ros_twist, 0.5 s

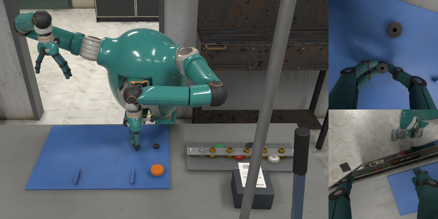R 301 -319 211, 0 0 -100, 0 100 0, 126, tips 0 -75 146, 12 74 147, -12 74 147. L 461 103 24, 0 0 -100, 89 45 0, 18, tips 0 18 145, 12 -19 146, -12 -17 146. Base. Camera 1439 471 902, -80 -21 -56, -25 97 0

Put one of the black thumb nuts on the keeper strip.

right_twist: {linear: {x: 0.000, y: 0.000, z: 0.000}, angular: {x: 0.00, y: 0.00, z: 0.00}}
right_gripper: {position: 0.126}
right_thumb: {thumb_x: 0.000, thumb_y: 0.000, thumb_z: 0.000}
right_index: {index_x: 0.000, index_y: 0.000, index_z: 0.000}
right_middle: {middle_x: 0.000, middle_y: 0.000, middle_z: 0.000}
left_twist: {linear: {x: -0.011, y: 0.079, z: 0.127}, angular: {x: 0.00, y: 0.00, z: 0.33}}
left_gripper: {position: 0.003}
left_thumb: {thumb_x: 0.000, thumb_y: 0.000, thumb_z: -0.001}
left_index: {index_x: 0.000, index_y: 0.002, index_z: -0.001}
left_middle: {middle_x: 0.000, middle_y: 0.000, middle_z: 0.000}
cmd_vel: {linear: {x: 0.000, y: 0.000}, angular: {z: 0.000}}
